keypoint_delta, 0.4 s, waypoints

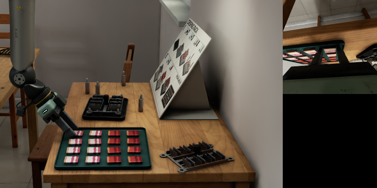R -201 543 1270, 64 77 -1, 1 0 100, 41. Base. Camera 564, 1 31 95, 100 -2 0

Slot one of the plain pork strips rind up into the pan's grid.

R500500500500500507500499493 B500500500
